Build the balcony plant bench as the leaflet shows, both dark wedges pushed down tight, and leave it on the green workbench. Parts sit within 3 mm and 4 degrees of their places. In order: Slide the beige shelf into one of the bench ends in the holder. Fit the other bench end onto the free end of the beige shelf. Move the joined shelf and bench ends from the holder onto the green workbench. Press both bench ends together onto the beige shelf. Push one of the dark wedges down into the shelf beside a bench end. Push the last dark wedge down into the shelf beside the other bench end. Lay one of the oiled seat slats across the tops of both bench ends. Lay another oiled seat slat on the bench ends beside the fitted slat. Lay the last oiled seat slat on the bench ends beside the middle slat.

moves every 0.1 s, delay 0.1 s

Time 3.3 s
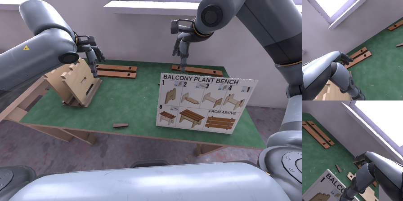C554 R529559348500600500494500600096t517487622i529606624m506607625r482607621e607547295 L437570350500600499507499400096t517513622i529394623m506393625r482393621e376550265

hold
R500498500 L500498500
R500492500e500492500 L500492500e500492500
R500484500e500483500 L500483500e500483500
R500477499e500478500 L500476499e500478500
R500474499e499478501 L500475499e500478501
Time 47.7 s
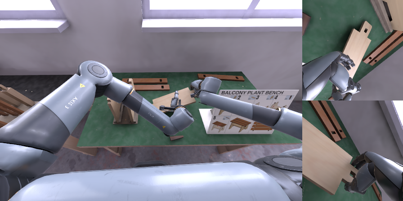C554 R576633367531595508478499598050t517514624i527581625m506581624r484581621e620566269 L534623343514499599494400500052t517487624i527419625m506419625r484419621e455558309

Ri501485498r498497500 L504541474502495490500t500499500i500502500
Ri501485498r498497500 L504542474501495489500t500497500i500502500
Ri501485498r498497500 L505542476501495489500t500501500e510540482
Ri501485498r498497500 L505539481502496490500e502547477
Ri501485498r498497500 L503525499501497493500e494537482
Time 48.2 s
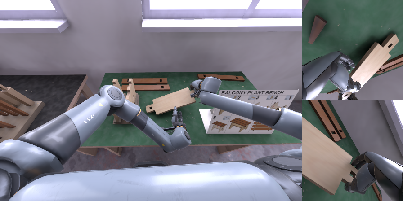C554 R576633367531595508478499598050t517514624i527581625m506581624r484581621e620566269 L537645330504494600475403495048t517485624i526421625m506421625r485421621e461581300

Ri501485498r498497500 L501511517e493515493
Ri501485498r498497500 L499502518
Ri501485498r498497500 L500500507
Ri501485498r498497500
Ri501485498r498497500 L500499499
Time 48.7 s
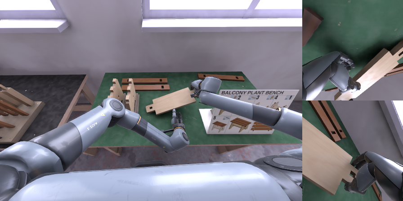C554 R576633367531595508478499598050t517514624i527581625m506581624r484581621e620566269 L538650334501493600471405494048t517486624i526421625m506421625r485421621e459584298

Ri501485498r498497500
Ri501485498r498497500
Ri501485498r498497499 L500500501t500498500i500502500m500503500r500502500
Ri501485498r498497499 L499499510t500497500m500501500r500504500
Ri501485498r498497500 L499498521500501499500t501488498i499507499m500504499
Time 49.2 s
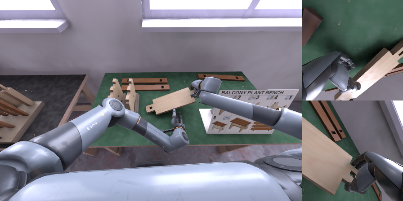C554 R576633367531595508478499598050t517514624i527581625m506581624r484581621e620566269 L537650336501493600471405494045t517484624i526423625m506423625r485423621e459584299

Ri501485498r498497500 L499497527t500497500i500502500m500502500
Ri501485498r498497500 L500497527t500493499i500505500m500504500
Ri501485498r498497500 L501497526t499503500i500499500m500501500
Ri501485498r498497500 L501498523t500503500
Ri501485498r498497500 L500498514m500499500
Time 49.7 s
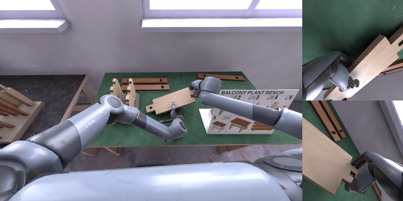C554 R576633367531595508478499598050t517514624i527581625m506581624r484581621e620566269 L537649350502493600470405494037t517480623i526426624m506426624r485425621e458581301

Ri501485498r498497500 L500499505
Ri501485498r498497500
Ri501485498r498497500 Lt500498500i500501500m500502500r500503500
Ri501485498r498497500 Lt500496500i500504500m500505500r500505500
Ri501485498r498497500 Lr500505500
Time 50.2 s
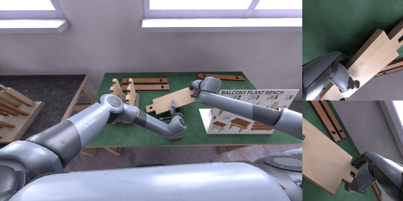C554 R576633367531595508478499598050t517514624i527581625m506581624r484581621e620566269 L538648351502493600470405494036t517479623i526427624m506427624r485427621e458581301

Ri501485498r498497499 Lt500496500i500504500m500505500r500505500
Rt501530493i501485498r498497499 Li500504500m500505500r500505500
Ri501486498r498497500 Lt500497500i500504500m500505500r500505500
Ri501486498r498497500 Lt500497500i500504500m500505500r500505500
Ri501485498r498497500 Lt500497500i500504500m500505500r500505500
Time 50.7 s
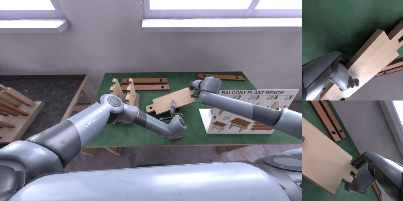C554 R576633367531595508478499598050t517514624i527581625m506581624r484581621e620566269 L538648351502493600470405494024t517474623i525433624m506435624r486435621e458581301

Ri501485498r498497500 Lt500497500i500504500m500505500r500506500
Ri501485498r498497500 Lt500497500i500504500m500505500r501506500
Ri501485498r498497500 Lt500496500i500504500m500500499r500500499
Ri501485498r498497500 Li500504500m500499499r500499499
Ri501486498r498497500 Lt500501500i500504500
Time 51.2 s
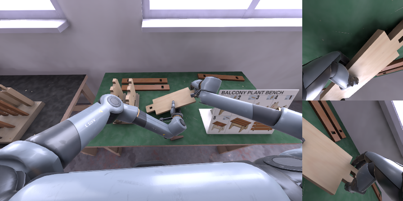C554 R576633367531595508478499598050t517514624i527581625m506581624r484581621e620566269 L538649351502493600470405494016t517471623i525439625m506438624r486438621e458581301

Ri501485498r498497500 Lt500492498i500504499m500505499r500502499
Ri501485498r498497500 Lt502481494i499510496m500508498r500503499
Ri501485498r498497500 Lt503472489i499516493m500510496r500504499
Ri501486498r498497500
Ri501486498r498497499 Lt503473489m500510496
Ri501485498r498497499 Lr500504499
Ri501485498r498497500
Ri501486498r498497500
Rt501525495i500488499m500490497r499498500
Rt500509499i500496500m500496499r499499500
Rt500499500i500501500m500501500r500501500
Rt500499500i500501500r500501500
Rt500499500i500501500m500502500r500502500
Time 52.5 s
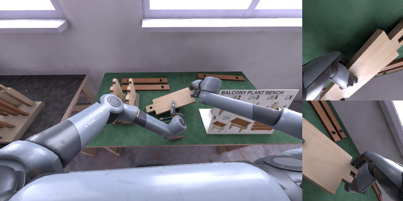C554 R576633367531595508478499598053t517512624i527582625m506582624r484582621e620566269 L538649351502493600470405494012t517468623i525440624m506439624r486439621e458581301

R499500499t500498500i500502500m500502500r500503500
Rt500495500i500505500m500505500r500505500
Rt500489500i501510500m500510501r499510500
Rt500490500i501509500r499509500
Ri500504500r500504500
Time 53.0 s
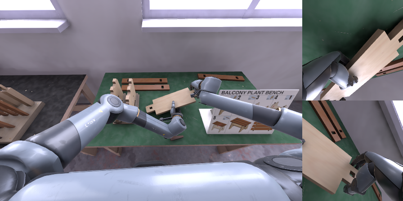C554 R576633367531595508478499598070t517504624i528591625m506591625r483591621e620566269 L538649351502493600470405494012t517468623i525440624m506439624r486439621e458581301

R500498500t500498500i500501500
R500487500
R498474499t500502500i500499500m500498500r500498500 L500497500
R488469499499495501500t500504500i500496500m500496500r500495500 L499489499
R478471499498489502500t500504500m500496500 L498481499500501501500
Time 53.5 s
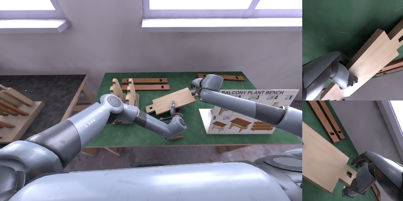C554 R575626367531595508477499597075t517501624i528592625m506592625r483592621e621561269 L537648351502494600470405495012t517468623i525440624m506439624r486439621e457580301

R470478499497485502500t500504500i500496500m500495500r500495500 L492481498500503505500
R466485499496484502500t500504500i500496500m500495500r500496500 L486483497500504510500e489481511
R464489500496483503500t500504500i500496500 L482486496500505513500e488479511
R464488500497483503500t500506500m500498499 L480489495500506514500e487479510
R464488500497483503500t500501500i500499500 L480491494500507514500
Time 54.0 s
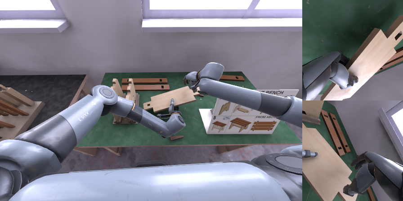C554 R558616367524596510450503587062t517507624i527586625m506585625r484585621e619559275 L532640350511496599484401498012t517468623i525439624m506439624r486440621e451571307

R464488500496482503500t500504500i500497500m500498500 L481490495500507514500
R465489500496483503500t500499500i500499500m500501500 L483491496500505513500
R465489500497483503500m500501500 L485493497500504511500
R465490500497483503500i500501500 L491496498500502506500
R465489500497483503500 L497498499501501502500
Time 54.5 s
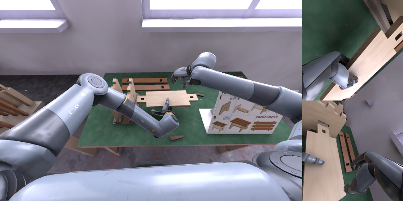C554 R539610367516598511425505566059t517509624i527584625m506585624r484585621e613561285 L523636347522501598507400500012t517468623i525439624m506439624r486440621e445563309

R465489500496483503500
R465489500496483503500
R464489500497483503500e480499523
R464489500497483503500
R464488501497483503500
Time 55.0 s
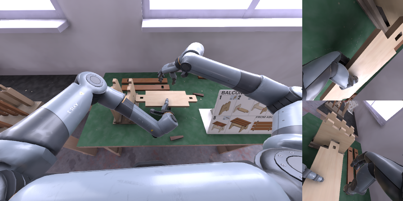C554 R519605367508599508408504538060t517509624i527584625m506585624r484585621e602561297 L523636347522501597507400499012t517468623i525439624m506439624r486440621e446563309

R465489501497483503500
R465489501497483503500 Lt503475490m500511495r500504499
R465489500497483502500
R469490500497486502500
R475492500498489502500
